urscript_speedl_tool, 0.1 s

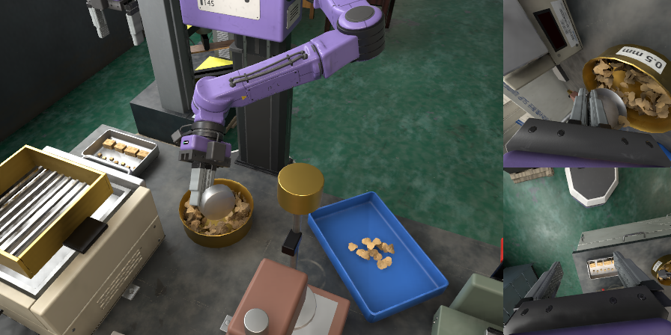R -325 422 892, 0 100 0, 91 0 -42, 94. L -118 588 509, -12 61 -78, 73 59 35, 8. Camera 668, -2 70 71, 100 3 0

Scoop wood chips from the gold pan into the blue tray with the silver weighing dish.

speedl(in_tool([0.000, 0.000, 0.000, 0.00, 0.00, 0.00]), a=5) # right
rq_move(0) # right
speedl(in_tool([0.044, 0.014, -0.020, 0.27, 0.27, -0.40]), a=5) # left
rq_move(239) # left
